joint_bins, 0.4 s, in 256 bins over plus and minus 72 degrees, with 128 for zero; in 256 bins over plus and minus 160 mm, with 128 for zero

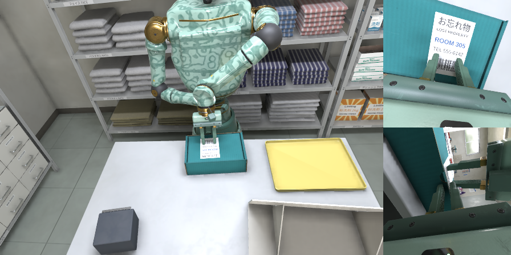R joints 9 13 -61 107 -53 -74 12, 432 -32 73, 100 1 -7, 7 0 100, 13. L joints 109 -3 -126 89 100 -64 114, 497 -29 88, 32 1 -95, 2 -100 0, 35. Torso joints 337. Base. Camera 1234 9 827, -74 -10 -66, -3 99 -11

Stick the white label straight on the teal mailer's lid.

127 129 128 130 128 128 127 30 135 131 131 137 132 125 131 80 128 128 128 128
